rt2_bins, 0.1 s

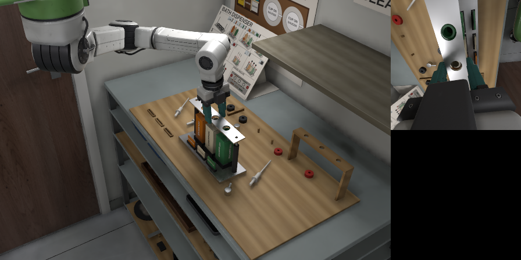R 763 -46 180, 11 0 -99, -99 0 -11, 44. Base. Camera 154 -934 950, 41 68 -61, 86 -51 0

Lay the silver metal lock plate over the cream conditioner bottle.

0 129 128 127 128 128 128 165 128 128 128
